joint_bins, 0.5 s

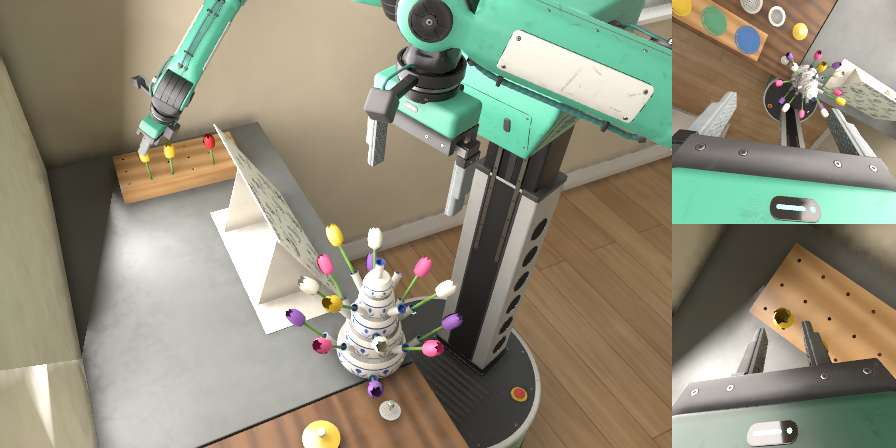R joints 63 84 -100 94 46 -53 101, 469 -696 959, 22 -45 -86, -91 -42 -1, 41. L joints 116 40 -89 100 -67 103 -117, 540 178 1420, 1 -1 -100, 0 -100 1, 110. Torso joints 832. Base. Camera 988 508 1862, -51 -52 -69, -73 69 2

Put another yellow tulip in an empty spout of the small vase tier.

118 113 126 98 132 145 124 74 128 128 128 129 128 128 128 255 128 128 128 128
